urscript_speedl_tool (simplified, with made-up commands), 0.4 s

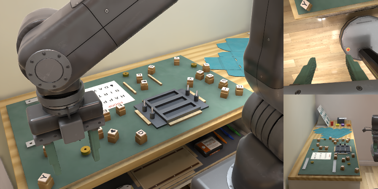R -129 341 336, 0 100 -1, 90 0 44, 59. Base. Camera 528, -2 52 85, 100 3 0

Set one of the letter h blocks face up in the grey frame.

speedl(in_tool([0.131, 0.194, 0.024, 0.01, 0.01, 0.47]), a=5)
rq_move(148)
set_base([0.000, 0.000, 0.000])
